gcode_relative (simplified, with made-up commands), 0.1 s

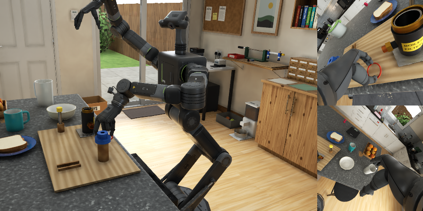R 466 -194 473, 0 0 -100, 100 0 0, 96, tips 15 -12 123, 21 106 124, 4 106 125, -13 107 122, -28 104 102. L 507 280 48, 1 1 -100, -95 -30 -1, 41, tips 15 -15 124, 23 -69 125, 7 -72 125, -10 -42 58, -22 -41 53. Base. Camera 776 1404 565, -40 -86 -31, -91 41 3

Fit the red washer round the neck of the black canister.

T2 G91 G1 X1.7 Y-5.1 Z21.1 A0.0 B0.0 C0.3 S26.6
